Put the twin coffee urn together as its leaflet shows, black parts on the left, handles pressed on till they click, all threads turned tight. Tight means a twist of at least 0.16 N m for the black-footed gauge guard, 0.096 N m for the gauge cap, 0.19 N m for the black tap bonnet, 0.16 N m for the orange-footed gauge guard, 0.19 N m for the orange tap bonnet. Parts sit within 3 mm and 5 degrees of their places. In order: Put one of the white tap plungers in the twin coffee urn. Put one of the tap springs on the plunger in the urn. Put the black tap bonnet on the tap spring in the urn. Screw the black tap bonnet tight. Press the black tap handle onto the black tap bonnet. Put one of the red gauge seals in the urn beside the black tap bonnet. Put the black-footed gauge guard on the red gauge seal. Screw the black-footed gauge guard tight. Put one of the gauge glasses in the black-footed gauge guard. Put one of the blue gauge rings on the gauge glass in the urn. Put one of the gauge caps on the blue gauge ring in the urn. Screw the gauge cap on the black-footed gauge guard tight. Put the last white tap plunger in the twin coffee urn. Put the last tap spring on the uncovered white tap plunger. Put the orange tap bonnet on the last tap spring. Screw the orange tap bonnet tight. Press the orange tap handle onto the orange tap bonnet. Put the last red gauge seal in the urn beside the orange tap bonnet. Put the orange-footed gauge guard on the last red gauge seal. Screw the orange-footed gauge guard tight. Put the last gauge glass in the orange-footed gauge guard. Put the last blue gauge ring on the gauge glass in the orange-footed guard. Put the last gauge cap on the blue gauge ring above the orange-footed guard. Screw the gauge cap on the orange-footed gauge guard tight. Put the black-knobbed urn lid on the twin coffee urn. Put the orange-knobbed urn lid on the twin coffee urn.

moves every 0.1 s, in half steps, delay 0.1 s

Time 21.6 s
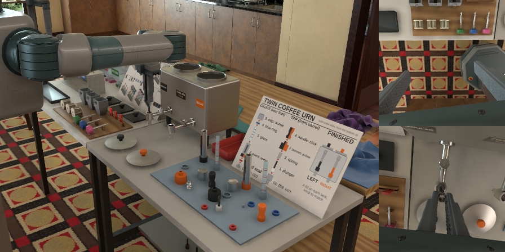C524 R457658663500600500561500421015e485579583 L338595702500600500571500430128e259558688

R500506500
R501514502502500499500
R501520502
R502524499
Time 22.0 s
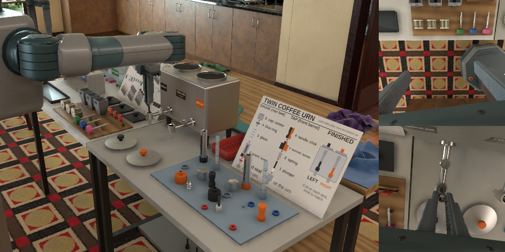C524 R457660663500600500561500421015e485580583 L337595702500600500571500430128e259558688

R501528497
R499534498
R498544496
R500556496
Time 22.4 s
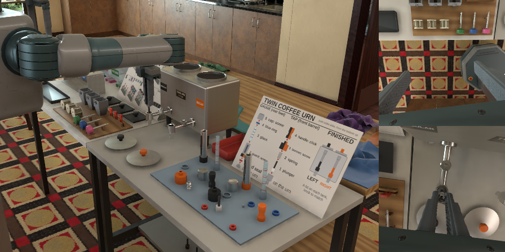C524 R457662664500600501561500421016e484582583 L337595701500600500571500430128e259558688

R500552496
R498538495
hold
hold
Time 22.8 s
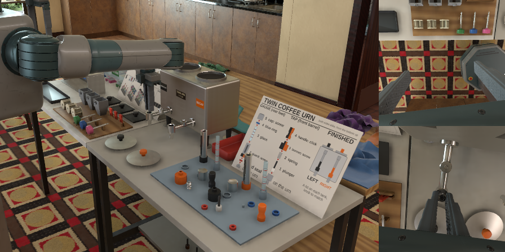C524 R457670664501600501561500421015e483586583 L337596702500600500571500430128e259558688

hold
hold
hold
R500498496500500500513
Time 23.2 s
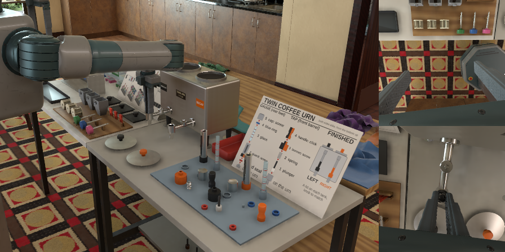C524 R457671664500600501561500421015e483587583 L337595702500600500571500430128e259558688

hold
hold
hold
R499482498
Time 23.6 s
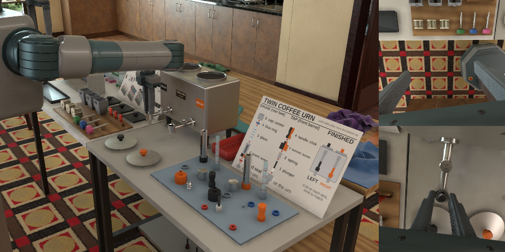C524 R457671663500600500561500421028e483587583 L337595702500600500571500430128e259558688

R499450498
R506420489500498500533
R515400469
R530412440500496500500e542442452
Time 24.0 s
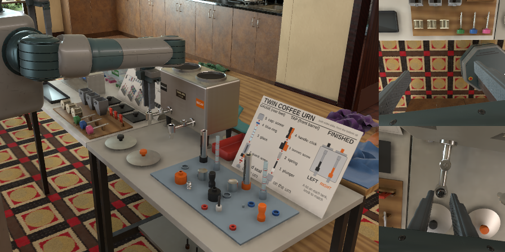C524 R458661662501600501561500421061e486581581 L337595702500600500571500430128e259558688

R544442409
R558478386498496501500
R564504374
R565518372498496501500
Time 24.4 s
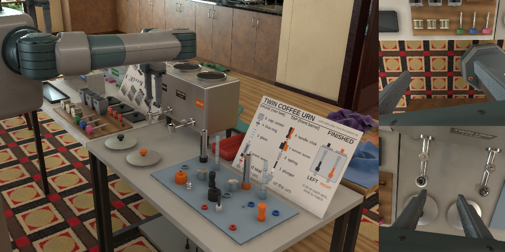C524 R467654646501600501563500422061e496575566 L338595702500600500571500430128e259557688

R563526373
R563528373498496501500
R563530373
R563530373500496500500
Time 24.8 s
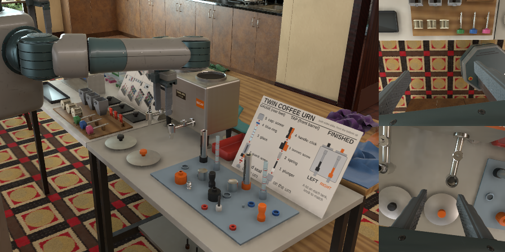C524 R477659625500600501564500424061e505577545 L337595702500600500571500430128e259558688

R563530373
R565530372500496500500
R565530372e514504371
R563530373498496501500
